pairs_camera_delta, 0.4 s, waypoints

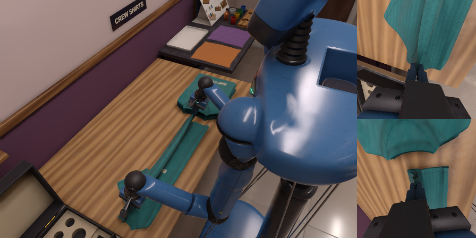R 88 -37 1509, -20 61 77, 87 48 -15, 5. L -196 355 1125, -20 61 77, 87 47 -16, 7. Base. Camera 1144, -3 -71 -70

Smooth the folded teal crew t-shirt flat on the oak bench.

R: position x=-1 y=-2 z=-2 rotation rx=+0.0 ry=+0.0 rz=+0.0 grip=+2 | L: position x=+1 y=-2 z=-2 grip=-1 | base forward=+0 left=+0 turn_left=+0.0
